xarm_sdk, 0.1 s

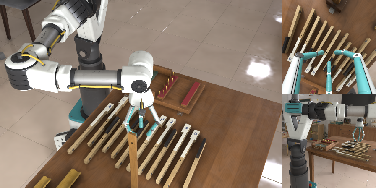R 435 -461 841, 0 -1 -100, -99 15 0, 40, tips 0 -26 200, 23 14 200, -23 14 200. Base. Camera 728 -1265 1764, -26 71 -66, 94 33 -2
arm.set_servo_cartesian([435.3, -460.8, 841.3, -180.0, -0.7, -98.4])
arm.set_gripper_position(197)
arm.move_thumb(0.0, -26.3, 199.8)
arm.move_index(23.1, 13.7, 199.8)
arm.move_middle(-23.0, 13.8, 199.8)
base.move(0.0, 0.0, 0.0)

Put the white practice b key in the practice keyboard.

arm.set_servo_cartesian([433.9, -469.3, 800.8, -180.2, -0.1, -98.7])
arm.move_thumb(0.0, -26.4, 199.8)
arm.move_index(22.9, 13.8, 199.8)
arm.move_middle(-22.9, 13.8, 199.8)
